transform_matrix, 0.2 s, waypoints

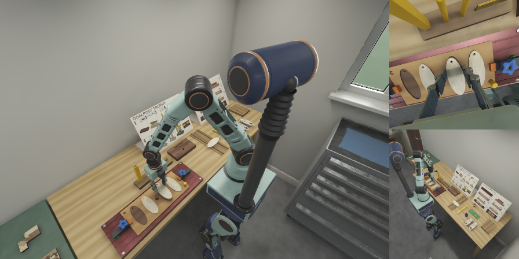R 323 279 76, 0 0 -100, 1 -100 0, 47. Base. Camera -179 559 942, 51 -56 -65, -74 -67 0
matrix: 1.000 0.007 -0.005 0.323 0.007 -1.000 -0.001 0.279 -0.005 0.001 -1.000 0.076; gripper: 0.047
base: 0.000 0.000 0.000

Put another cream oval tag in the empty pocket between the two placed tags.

matrix: 1.000 0.008 -0.003 0.324 0.008 -1.000 0.004 0.279 -0.003 -0.004 -1.000 0.069; gripper: 0.038
